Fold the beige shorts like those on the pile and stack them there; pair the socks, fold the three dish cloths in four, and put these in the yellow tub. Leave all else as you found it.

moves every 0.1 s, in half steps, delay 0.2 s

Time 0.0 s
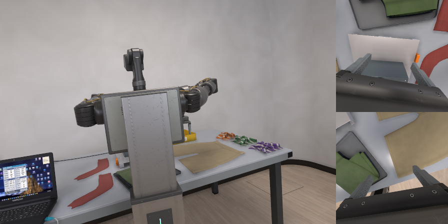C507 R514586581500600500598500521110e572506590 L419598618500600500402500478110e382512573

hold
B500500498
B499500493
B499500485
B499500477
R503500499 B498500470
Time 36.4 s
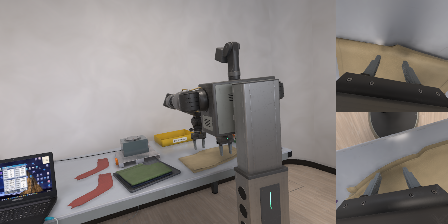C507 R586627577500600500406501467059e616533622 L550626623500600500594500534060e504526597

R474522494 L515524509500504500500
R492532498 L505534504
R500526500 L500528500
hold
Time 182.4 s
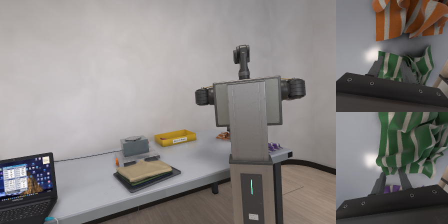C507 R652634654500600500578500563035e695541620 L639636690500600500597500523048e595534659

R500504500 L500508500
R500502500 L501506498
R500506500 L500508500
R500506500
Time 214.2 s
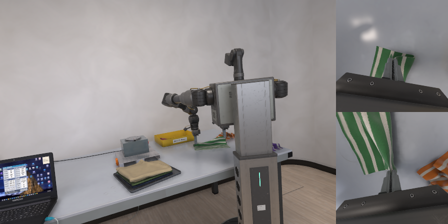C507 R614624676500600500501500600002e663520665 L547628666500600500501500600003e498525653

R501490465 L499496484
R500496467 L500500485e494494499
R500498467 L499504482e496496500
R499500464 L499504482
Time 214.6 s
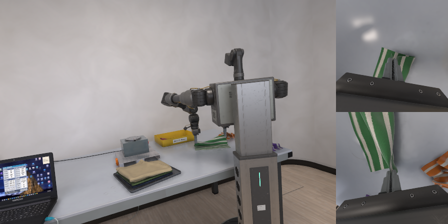C507 R614620670500600500501500600002e665517665 L547626663500600500501500600003e497524652

R500502462 L499506479
R499502464e494496499 L499508479
R501502470 L498510481
R501502478 L499508488
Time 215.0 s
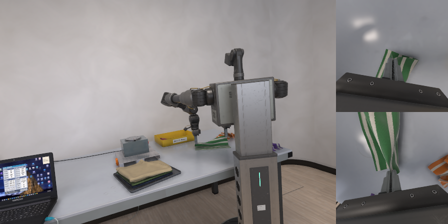C507 R614619663500600500501500600002e665517665 L547627659500600500501500600003e497524652

R501502487 L499506493
hold
hold
hold
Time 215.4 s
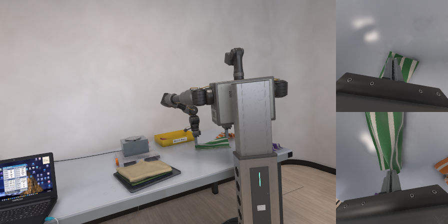C507 R614620659500600500501500600002e664517665 L547629656500600500501500600003e496526651

hold
hold
R500500500
hold
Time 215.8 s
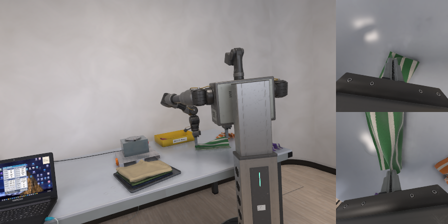C507 R614620659500600500501500600002e664517665 L547629656500600500501500600003e496526651

hold
hold
R501504494 L502504496
R501508489 L503510493
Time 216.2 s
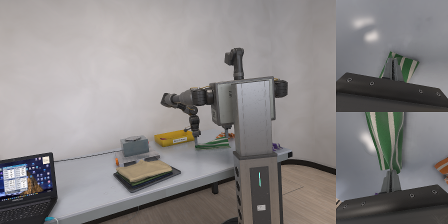C507 R614620659500600500501500600002e664517665 L547629656500600500501500600003e496526651

R501514489 L503516493501502498500
R500516496 L503516497
R502516505 L503514503
R503514517 L502512510
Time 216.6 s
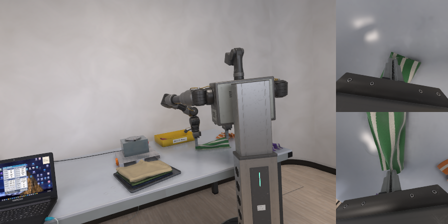C507 R614622657500600500501500600002e664518665 L547631655500600500501500600003e496527651

R504514524 L502510514
R502514523502500501500 L502508514
R501512522 L502508514
R501512522 L503506512
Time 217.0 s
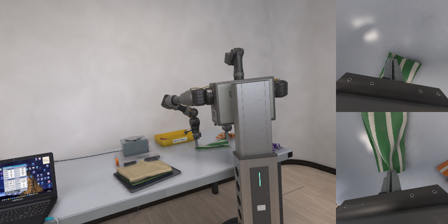C507 R614625660500600500501500600002e664521665 L548633657500600500501500600003e497529652

R501512522 L503506512
R501512521 L501504512
R502514519 L500506513
R502516519 L500506513
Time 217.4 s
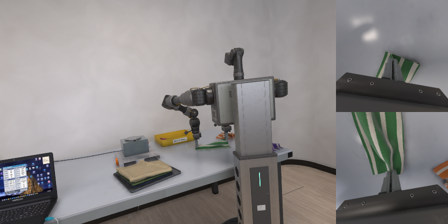C507 R614628665500600500501500600002e664523665 L548635660500600500502500600003e498530652

R502518519 L501506512
R501516518 L501504512
R501518516 L501504512
R500520513 L502504510
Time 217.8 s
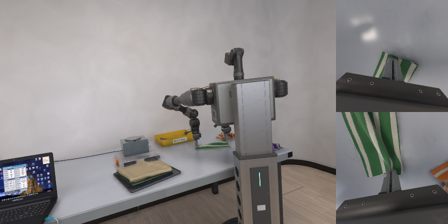C507 R615631669500600500501500600002e664525665 L548636663500600500501500600003e499531653

R501522512 L500506509
R499520511 L500506509
R501518507
R500514504 L500502504
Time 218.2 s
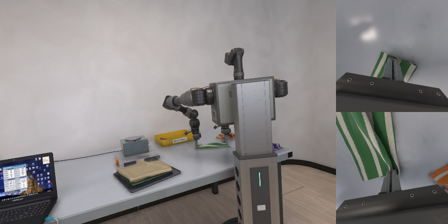C507 R615635671500600500501500600002e664528665 L548637665500600500501500600003e499532653

L501502503
hold
hold
hold
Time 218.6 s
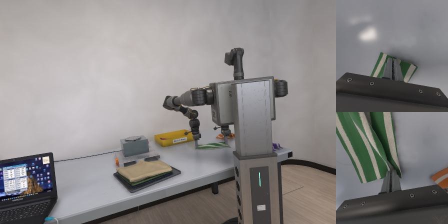C507 R615637672500600500501500600002e663531665 L548638665501600500501500600003e500532653

hold
R500502500
L500502500
R500504500
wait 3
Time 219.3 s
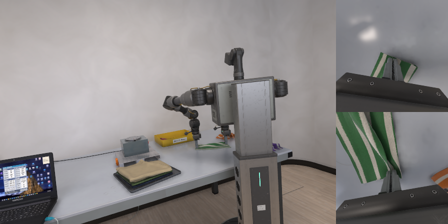C507 R615638672500600501501499600002e663531665 L548638666500600500501500600003e500532653

hold
R500500500500500500540 L500502500500500500540
R500500500500500500540 L500502500500500500540
R500500500500500500540 L500502500500500500540
R500500500500500500540 L500502500500500500540
R500500500500500500532
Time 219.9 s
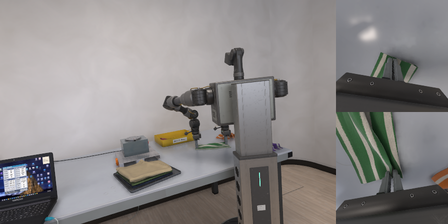C507 R615638672500600501501499600015e663531665 L548638665501600500501500600004e500532653

hold
hold
hold
hold
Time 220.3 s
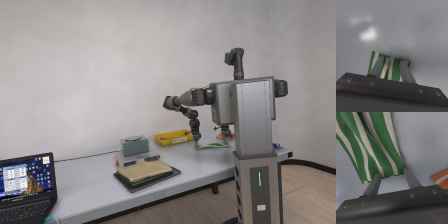C507 R615638672500600501501499600062e663531665 L548638666501600500501500600044e500532653

hold
R500502500
hold
hold
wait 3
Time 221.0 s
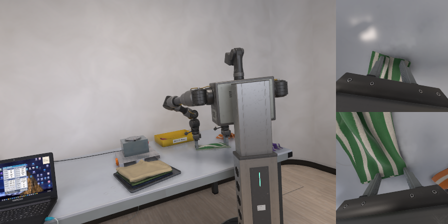C507 R615638672500600500501500600062e663531665 L548638666501600500501500600044e500532653

L501498498
L500498496499498502500
L501498489
L501500483
L501500478
L501500474
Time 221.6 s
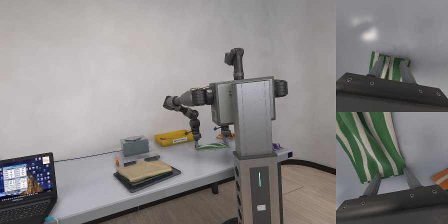C507 R615638672500600500501500600062e663531665 L548637664500600500500500600044e500532653

L500500476
L502500477
L501500478
L501500478
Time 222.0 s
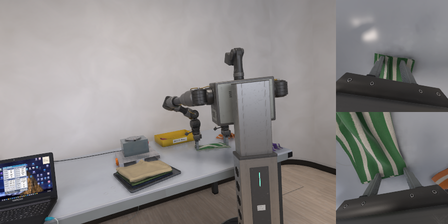C507 R614638672500600500501500600062e663531665 L549637660500600500500500600044e499533653

L499500478
L500500480
L500500485
L501500489
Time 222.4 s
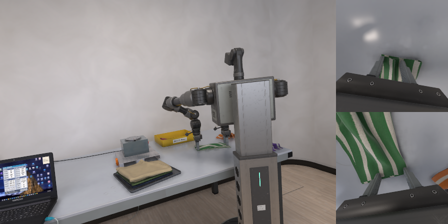C507 R615638672500600500501500600062e663531665 L549637655500600500500500600044e498534652

L499500493
hold
hold
hold
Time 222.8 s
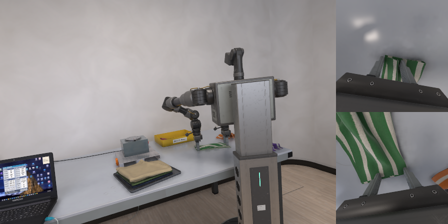C507 R615638672500600500501500600062e663531665 L549637653500600500500500600044e498534652

R503484499 L502486501500500500512
R503466499498500499500 L504470500500502500500
R504450500 L506458501500506500500
R508448502498496499500 L509458500500512500500e506466507
R514452504500492500500 L510464502500522500500e507468508
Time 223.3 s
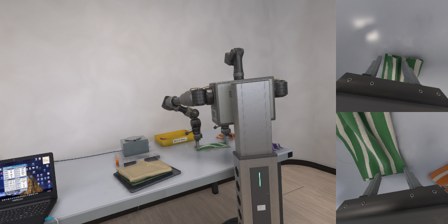C507 R615634672500600500501500600062e664529665 L549634653500600500501500600056e498532652

R517460506500490500500 L514472504500532500500e511474510
R523466506500488500500 L519478507500536500500e515482511
R527470508500488500500 L525480507500538500500e522484515
R530472512500486500500 L529480509500538500500e527480517
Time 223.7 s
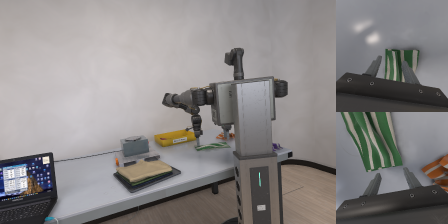C507 R618625673500600500495500600062e667521666 L551627654500600500518500598056e499526653

R535474514500488500500 L529482509500538500500
R537478515498488499500 L529486509500538500500
R539480516498488499500 L531490510500538500500
R537482515500486500500 L533492511500538500500
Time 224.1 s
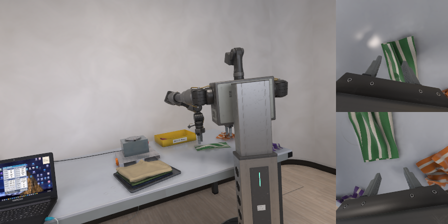C507 R624619676500600500487500599062e673515666 L557623656500600500544500590056e504523656

R537486515500488500500 L531492510500536500500
R536488517500488500500 L529494509500536500500
R535490519500486500500 L529496509500538500500
R534492518500484500500e521482497 L529500509500538500500
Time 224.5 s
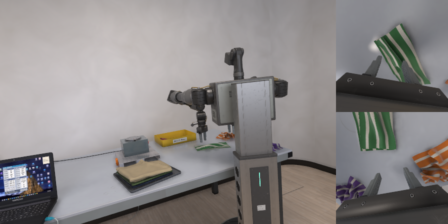C507 R632616679500600499478501597062e680512666 L563622658500600500566500576056e510521659

R533494520500484500500 L529500509500538500500
R534494522500484500500 L529502509500538500500
R534494527500484500500 L529502509500538500500
R534494527500484500500 L529504509500536500500e533494511
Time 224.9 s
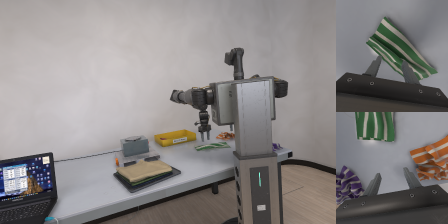C507 R638614683500600500467500594062e684509665 L569621660500600500583500555056e516521662

R535494529500482500500 L529504509501538498500
R534496531500482500500e521504499 L529504509501538498500
R533496533500484500500e525510498 L529506509500538500500
R535498534500484500500e521510499 L529510509500538500500
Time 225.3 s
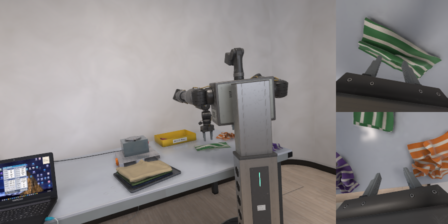C507 R645613689500600499456501590062e689507665 L575622662500600500595500531056e522520664

R535498534501484498500e521510499 L529512509500536500500
R527498528501486498500e513510500 L525510507500528500500
R518500517500492500500e513512500 L517506506500520500500
R511500510502496501500 L508504502
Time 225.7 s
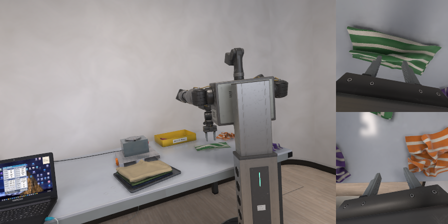C507 R653613696501600499445501584062e694510665 L581624664500600500600500504056e530521666

hold
hold
hold
hold
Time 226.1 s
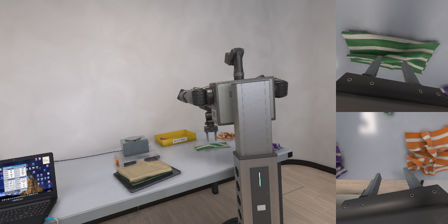C507 R654613697500600500444500583062e695510664 L582625664500600499600500499056e531522666

L499512502502502501500
L500526504502504501500
L500534504500506500500
L498532504
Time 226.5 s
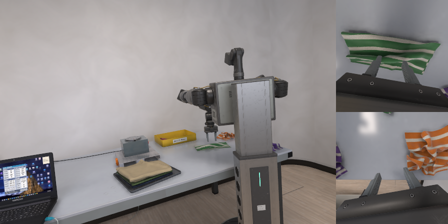C507 R654613697500600500444500583062e695510664 L582626664500600500600500499056e532522666

L498520504501502498500
hold
L500500500
hold
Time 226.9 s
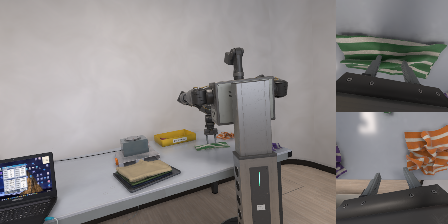C507 R654613697500600500444500583062e695510664 L582632665500600500600500496056e532527666

L500500500
L500506500
L500516500
L500524500499500502500
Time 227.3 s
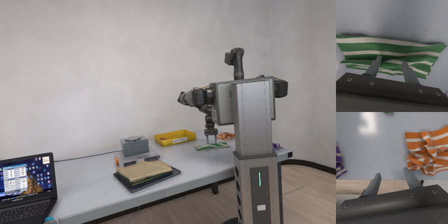C507 R654613697500600500444500583062e695510664 L582632665501600500600500496056e532527666

L500526500
L500522500
L500514500
L501508498
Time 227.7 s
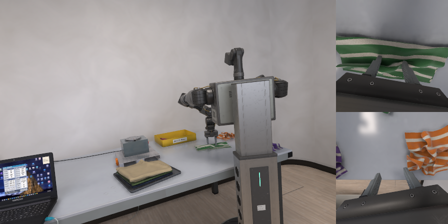C507 R654613697500600500444500583062e695510664 L582636665500600500600500497056e533530666

L501506498
L500506500
L500506500
L500508500
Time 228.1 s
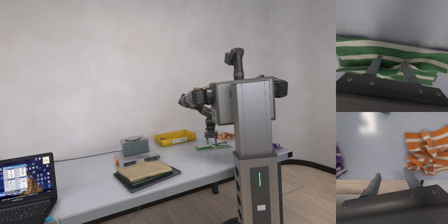C507 R654613697500600500444500583062e695510664 L582638665500600500600500496056e533532666

L500506500
R499500502
hold
hold
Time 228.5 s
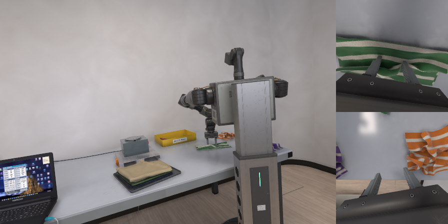C507 R654613697500600500444500583062e695510664 L582638665500600500600500496056e533532666

hold
L498506499502500501490
L498504499501500503490
L500506500499500502490
L500506500499500502490
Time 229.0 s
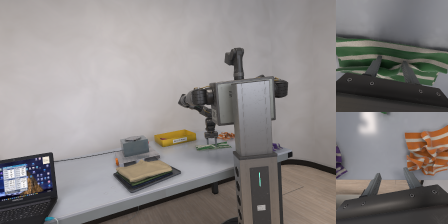C507 R654613697500600500444500583062e695510664 L582638665500600501600500496056e533532666

L498506499500500500490
L498504499500500500490
L497506501499500502490
L497506501499500502490
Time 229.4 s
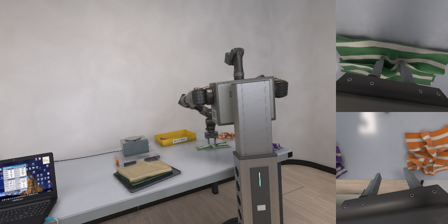C507 R654612697500600500444500583062e695510664 L582638665500600500600500496036e533532666

L497506501501500503490
L497506501502500501490
L498506499500500500490
L497506501499500502492
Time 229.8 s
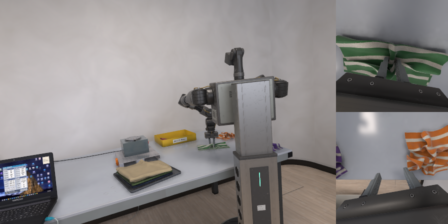C507 R654612697500600500444500583062e695510664 L582638665500600500600500496017e533532666

L497506501499500502493
L497506501499500502494
L498506499500500500495
hold
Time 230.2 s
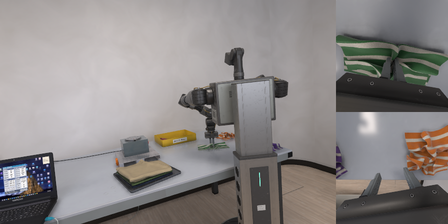C507 R654612697500600500444500583062e695510664 L582638665500600500600500496008e533532666

hold
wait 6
L500504500
hold
hold
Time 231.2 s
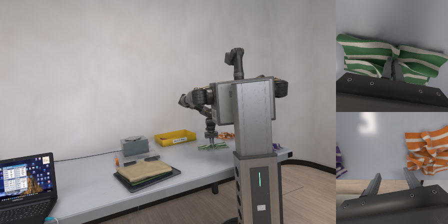C507 R654612697500600500444500583062e695510664 L582638665500600501600500496006e533532666

hold
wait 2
L500488500500500500490
L500472500
L499450502
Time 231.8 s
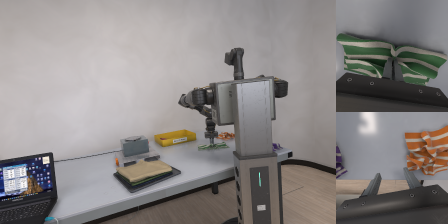C507 R654612697500600500444500583062e695510664 L582638665500600500600500496004e533532666

L498438499
L500428500
L500426500
L499422502
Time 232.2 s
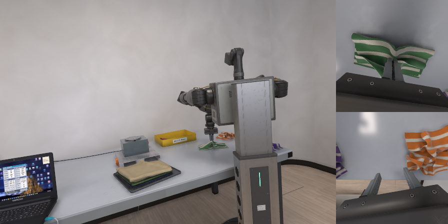C507 R654613697500600500444500583062e695510664 L582628665500600501600500496004e531526666

L497422501e492434494
L495424502
L494426504499498502500
L494438504500494500500
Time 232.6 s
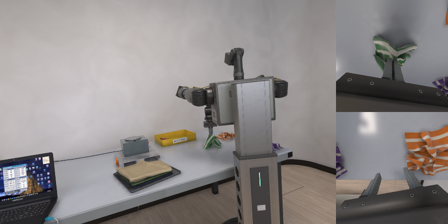C507 R654613697500600500444500583062e695510664 L581612665500600501600500496004e529514665

L493448506500490500500
L489460510498480499500
L483464517498470499500
L476466522500464500500
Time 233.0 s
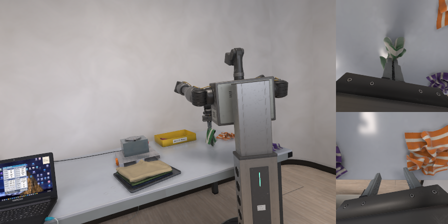C507 R654613697500600500444500583062e695510664 L580600666500600501600500501004e527504663

L473470525500466500500
L470470530500464500500
L469474534500464500500
L465476537499464502500e479482488
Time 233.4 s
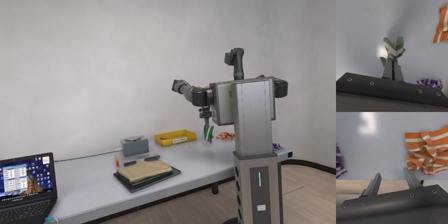C507 R654613697500600500444500583062e695510664 L575594671500600500597500524004e521500661

L464480539500464500500
L465482537500464500500
L466486535500464500500
L470488532502466501500
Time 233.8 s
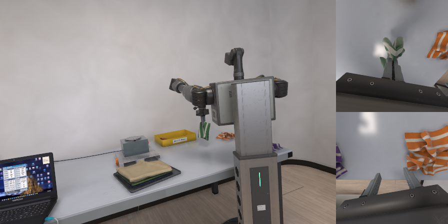C507 R654613697500600500444500583062e695510664 L568589678500600500588500548004e516497658

L472492531502464501500
L476494528500464500500
L477496527500464500500e495492496
L477496527500464500500e503480495
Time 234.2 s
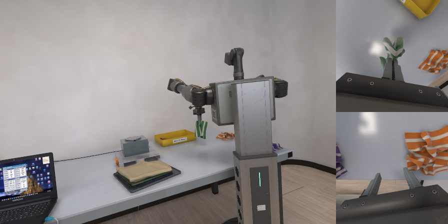C507 R654613697500600500444500583062e695510664 L562587685500600500573500568004e513497657

L477494527502464501500e500486496
L479494526500464500500e499494497
L479496526500464500500e496500498
L479496526500466500500e497506501
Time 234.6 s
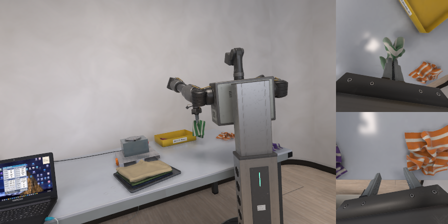C507 R654613697500600500444500583062e695510664 L558586690500600500554500584004e512495656

L477496525500464500500e497506501
L479496526500464500500e497506501
L479498526502464501500
L480498524502464501500
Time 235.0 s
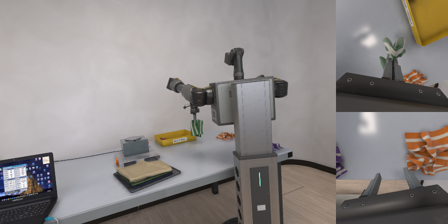C507 R654613697500600500444500583062e695510664 L553585696500600500528500596004e511495656

L480498524500464500500
L482498525500464500500
L482498525500464500500
L483498523500466500500e508494502
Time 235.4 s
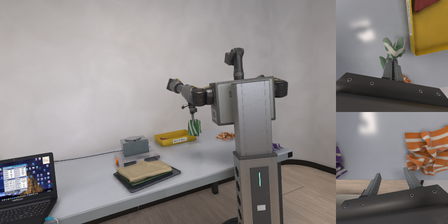C507 R654613697500600500444500583062e695510664 L549585701500600500506500600004e511497656

L483498523500464500500e511488501
L485498524502464501500
L485498522502466501500
L487500518500472500500
